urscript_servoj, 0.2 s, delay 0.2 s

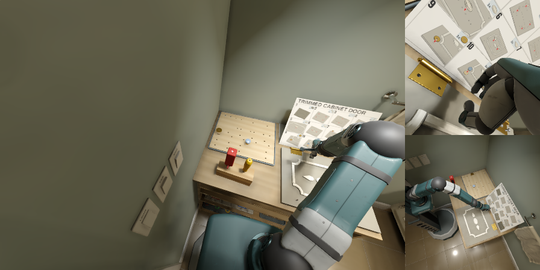R joints 27 51 96 -8 -15, 635 -281 65, 1 -18 -98, 97 -25 6, 8, tips 18 30 107, 18 63 108, 6 43 74. Torso joints 671. Base. Camera 13 194 816, 60 18 -78, 28 -96 0
servoj([0.4626, 0.8839, 1.6730, -0.1385, -0.2677])
rq_move(234)
set_thumb([0.018, 0.030, 0.107])
set_index([0.018, 0.063, 0.108])
set_middle([0.006, 0.043, 0.074])
set_torso([0.671])
set_base([0.000, 0.000, 0.0000])

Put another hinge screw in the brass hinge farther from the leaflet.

servoj([0.3052, 0.8487, 1.7701, -0.2188, -0.2379])
rq_move(233)
set_base([0.000, 0.000, 0.0001])
